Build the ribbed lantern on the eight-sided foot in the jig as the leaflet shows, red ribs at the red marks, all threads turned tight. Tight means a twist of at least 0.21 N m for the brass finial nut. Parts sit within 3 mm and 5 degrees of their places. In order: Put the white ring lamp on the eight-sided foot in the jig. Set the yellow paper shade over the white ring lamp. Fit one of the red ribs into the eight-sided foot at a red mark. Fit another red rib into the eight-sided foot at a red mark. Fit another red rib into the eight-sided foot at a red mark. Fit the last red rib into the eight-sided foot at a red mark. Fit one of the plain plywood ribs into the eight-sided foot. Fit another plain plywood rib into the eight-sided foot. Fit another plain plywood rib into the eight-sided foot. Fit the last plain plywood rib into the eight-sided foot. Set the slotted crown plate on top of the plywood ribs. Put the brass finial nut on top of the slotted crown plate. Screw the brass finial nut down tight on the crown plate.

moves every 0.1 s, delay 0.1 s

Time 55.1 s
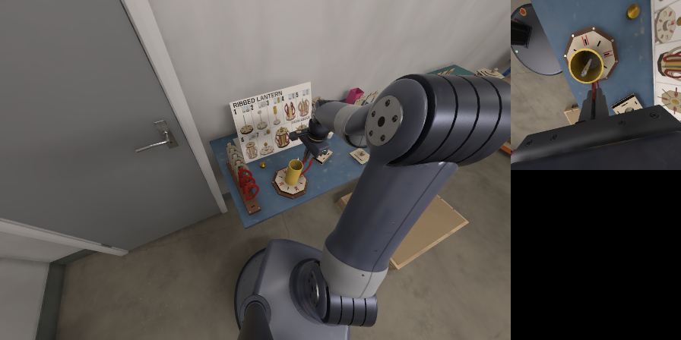C557 R552641357500600500458500591004e548533288

R501504499
R500503499
hold
hold
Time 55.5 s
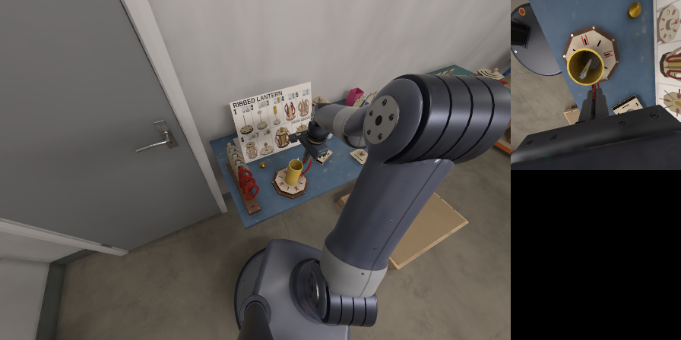C557 R552643357500600500458500591004e548534289

R501500499500500500512
hold
hold
hold
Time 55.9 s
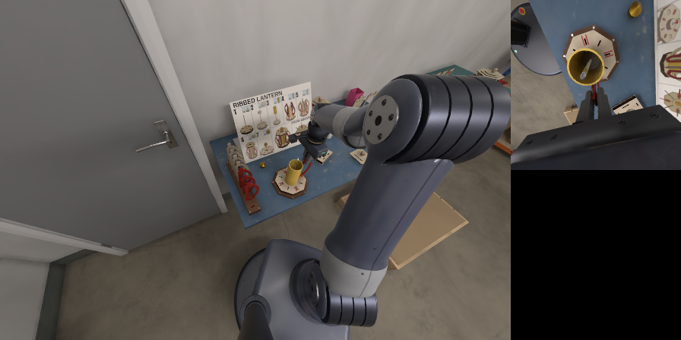C557 R552643357500600500458500591010e548534289

hold
R500493500
R500483500
R499468499
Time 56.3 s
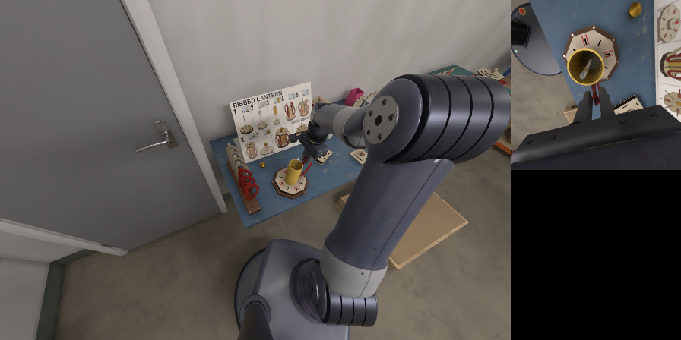C557 R552642357500600500458500591016e548534289

R498456498501500501505
R484461492506500502500
R465476484512500503500
R450491478514500503500
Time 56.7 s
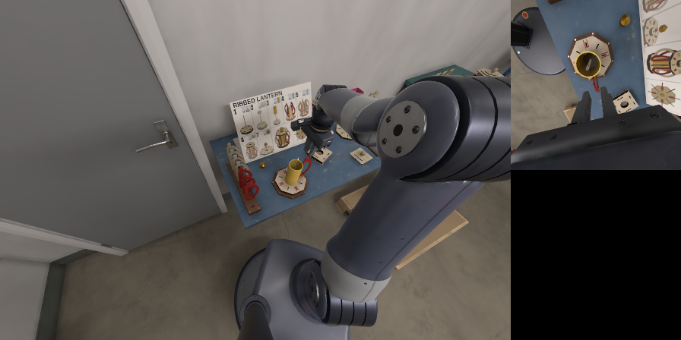C557 R551628357500600502458498591021e547529279

R445500476512500503500
R445504474507500502500
R445506472
R445506472497500500500
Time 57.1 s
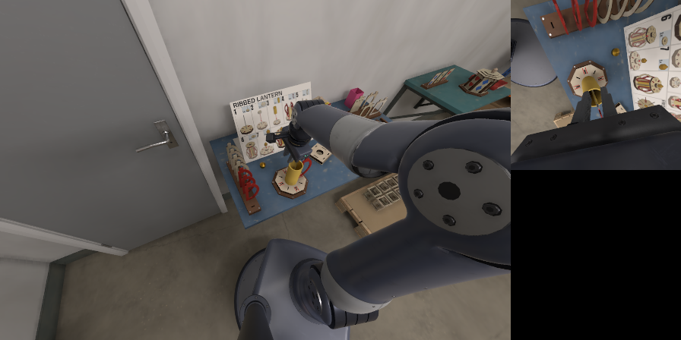C557 R526625346496598521458479589021e543525263

R445506471493500499500
R447506471489500498500
R452506472486500498500
R467508479488500498500
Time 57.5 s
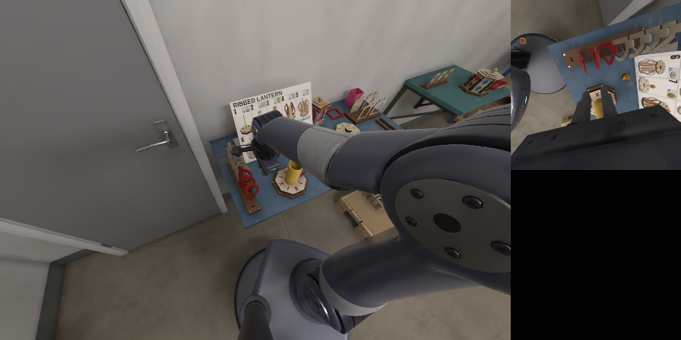C557 R503628334498599513458488590021e537525263

R482512488492500499500
R494510495
hold
hold
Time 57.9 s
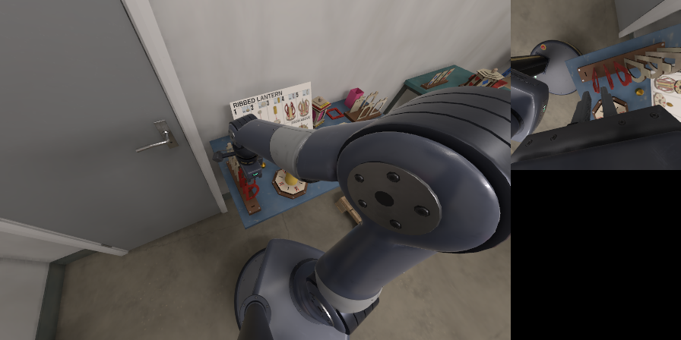C557 R493632328500600500458499591021e532527268

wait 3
R501500500
hold
hold
R501499500
hold
hold
R502506499
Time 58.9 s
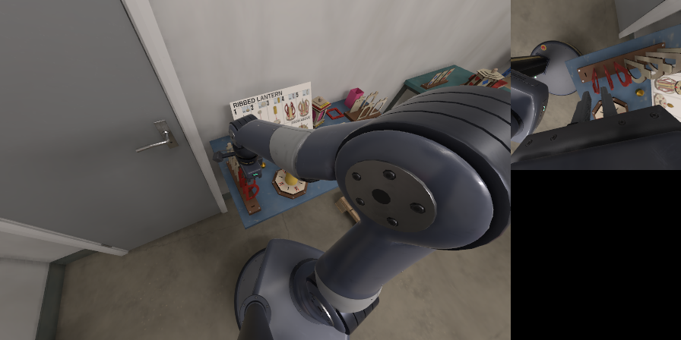C557 R493632328499600500458500591021e532527269

R502512498
R502517499
R501519499
R501518499
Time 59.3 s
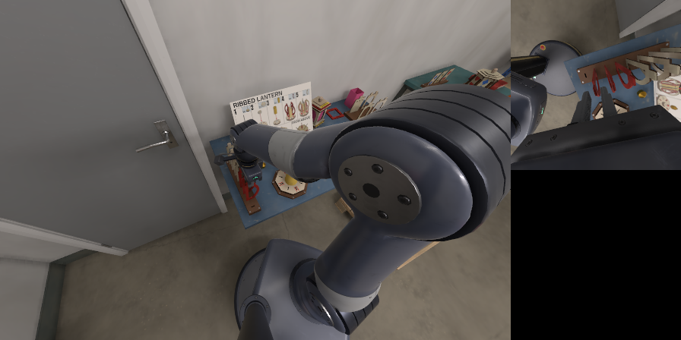C557 R493637328500600500458500591021e530528271

R501513499500500500479
R501507500
hold
hold
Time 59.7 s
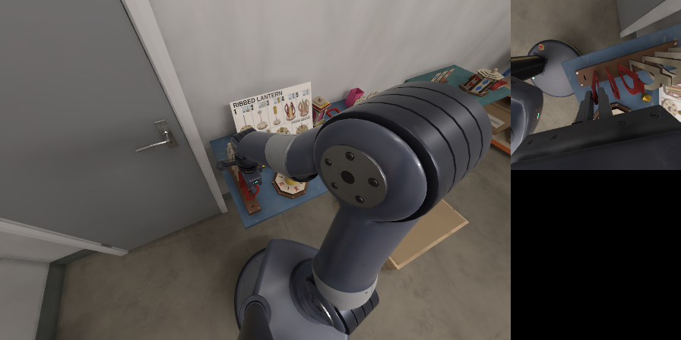C557 R493643328500600500458500591007e528529274

R501498499
R501489499
R501477499
R501460500500501500500
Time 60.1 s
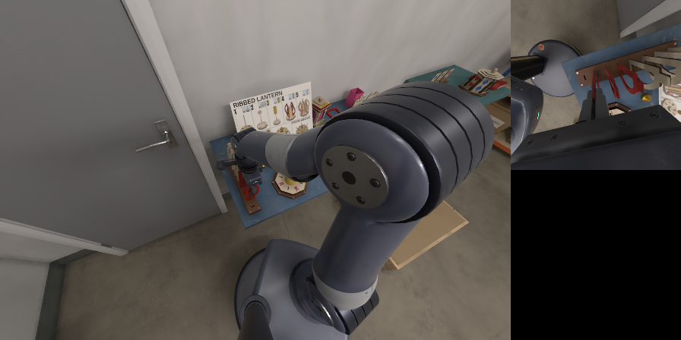C557 R493643328500600500458500591004e529529273

R501447501500502500500
R502439502501506500500
R504436504501512500500
R508441507503523502500
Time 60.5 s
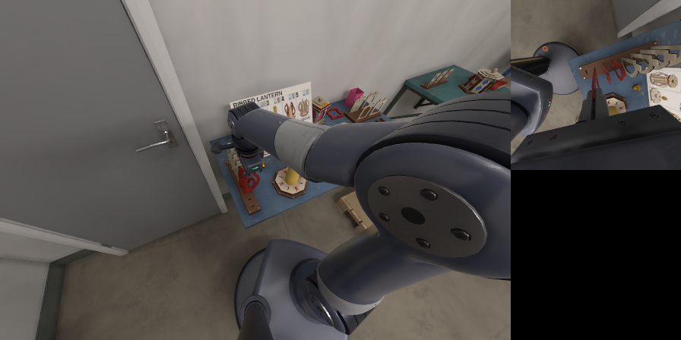C557 R493624328500600501461499592004e535525263

R511450512505535503500
R514472514506545505500
R516495515506549506500
R517508516505550507500
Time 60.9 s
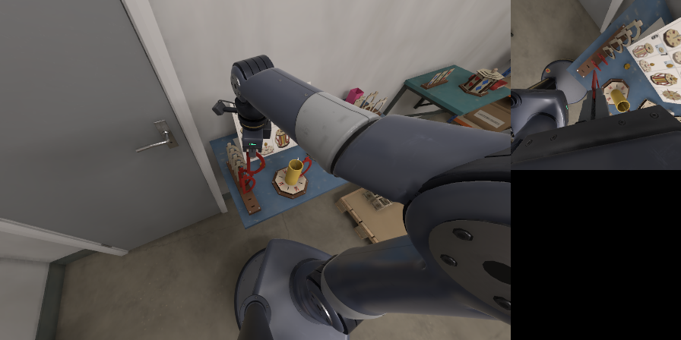C557 R498600333497600508510492599004e541524256

R517513516504552509500
R516515516503552510500
R516514514502551510500
R517514514500552510500
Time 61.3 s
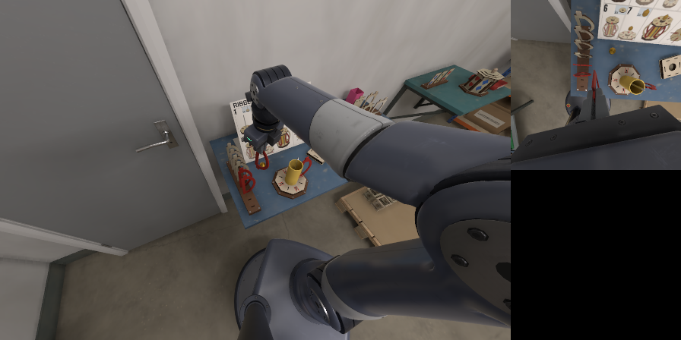C557 R504605340494598517576493564004e542524256

R517514514499551511500
R517515515498551511500
R517514514498551511500
R517514514497551511500
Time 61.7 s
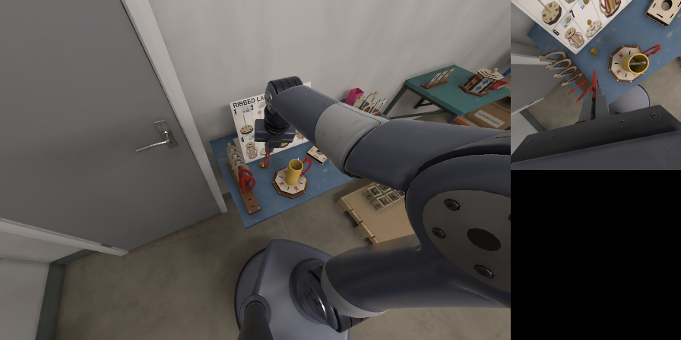C557 R512611346493598521599509493004e542524259

R517514513495552510500
R517514513494551509500
R517514513494552509500
R517514513494552508500
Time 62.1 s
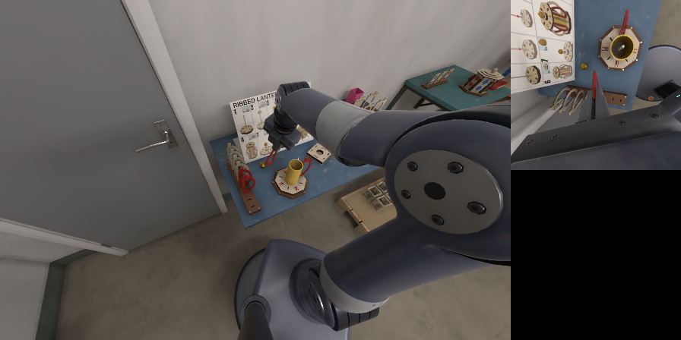C557 R519618352494598519564519425004e541526266

R517514512494552507500
R517515512494551506500
R517514512493552505500
R517514512492552503500
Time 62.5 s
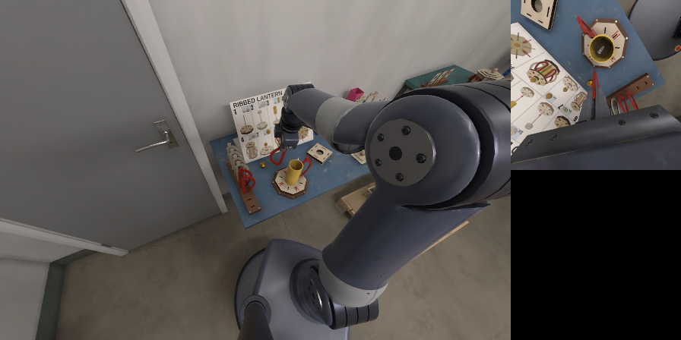C557 R526624358496599514491513401004e541528276

R517514512492551502500
R516513511493547501500
R515512509494544499500
R510513506496529499500
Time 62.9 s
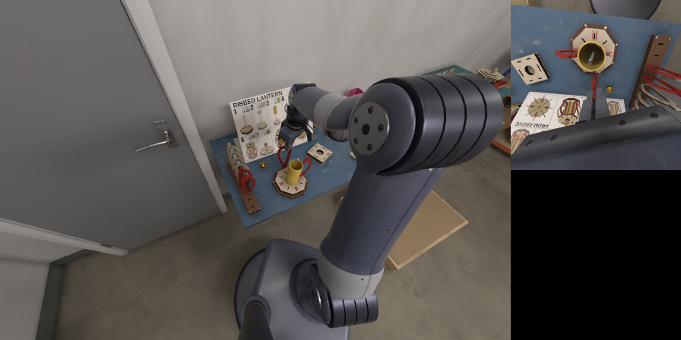C557 R533630364498600504425501433004e542533287

R505513502498515499500
R502508500500506500500
R501502499500502500500
hold
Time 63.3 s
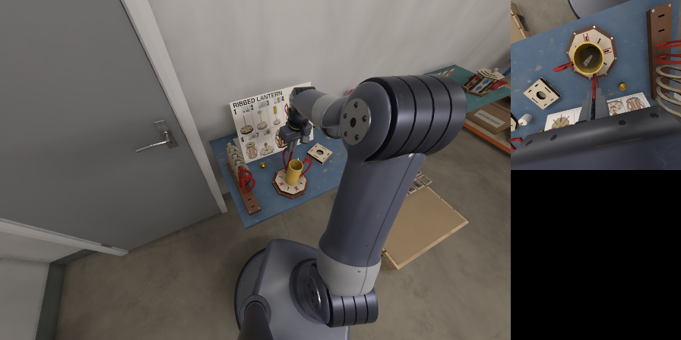C557 R535636365500600500409500458004e542536292

hold
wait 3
R500499498
hold
hold
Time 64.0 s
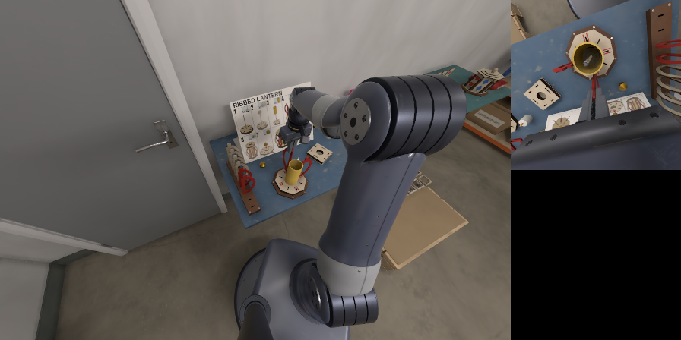C557 R535636365500600500409500458004e542536292

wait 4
R500500498
R501502496
R501502495
R501502495
R501504496
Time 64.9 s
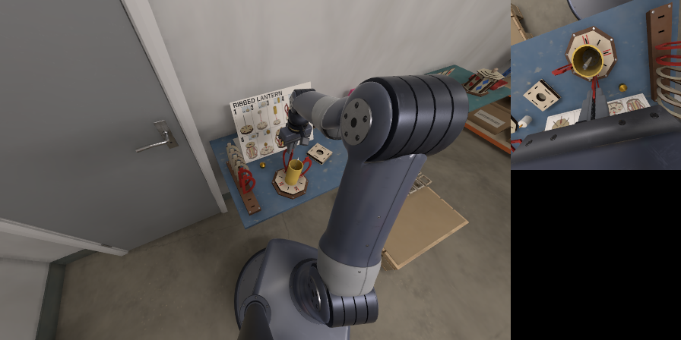C557 R535636364500600500409500458004e542535292

R501505497
R501505499
R501505499
R501505499
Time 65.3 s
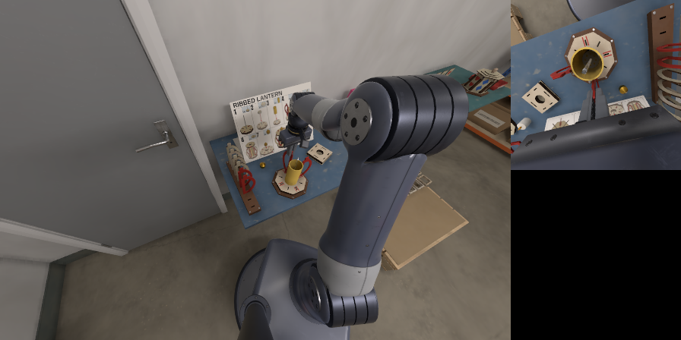C557 R536638363500600500409500458004e542535292

R500505499
R500505499
R500505499
R501505499
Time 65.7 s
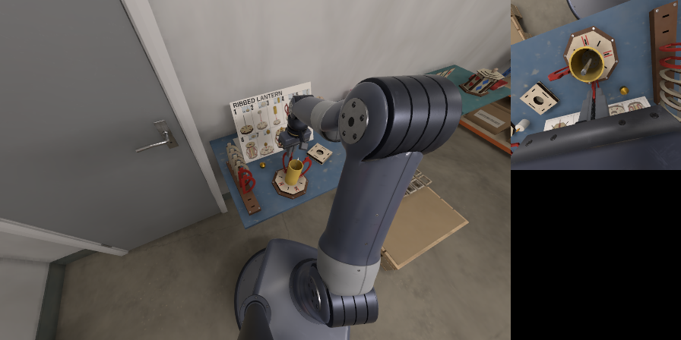C557 R535641363500600500409500458004e542536293

R501505499
hold
R501499499
hold
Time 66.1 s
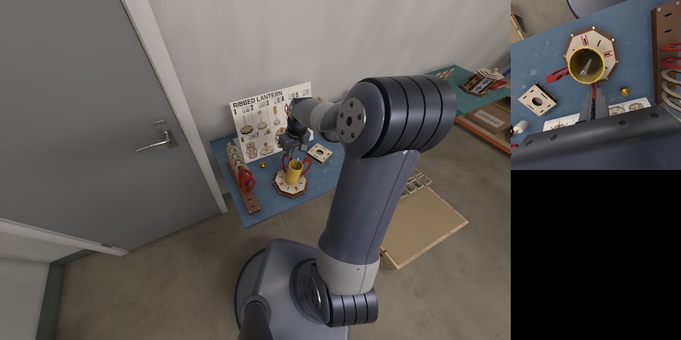C557 R536643364500600500409500458004e542537294

hold
hold
R500499499
hold
R500499499500500500512
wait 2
